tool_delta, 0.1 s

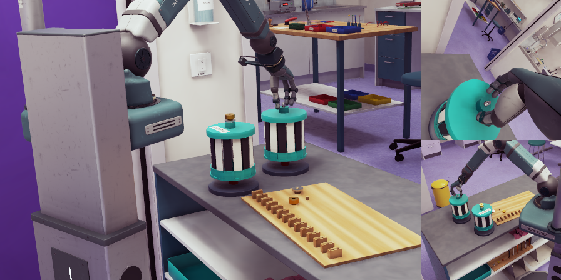R 203 411 1969, 1 100 0, 63 -1 78, 45, tips 15 17 124, 22 76 125, 4 77 125. Base. Camera 628, -2 25 97, 100 6 0

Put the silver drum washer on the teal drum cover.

R492492475500500501502t501499500i500501500m500501500 B500500500
